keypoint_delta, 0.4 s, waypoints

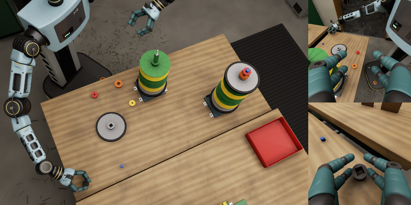R -212 1548 159, 82 50 -28, -32 0 -95, 17, tips 19 -18 129, 19 16 129, -19 23 131, -19 -23 131. L 13 1210 855, -67 50 -55, -64 0 77, 52, tips 19 34 131, 19 -34 131, -19 -34 131, -19 34 131. Base. Camera 1589, 8 93 36, 100 -8 0

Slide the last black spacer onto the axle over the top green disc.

R525430536501500530515500536t500501500i500498499m500491498r500509498 L499500500498499504504499497t500500499i500500500m500500500r500500500 B500500500
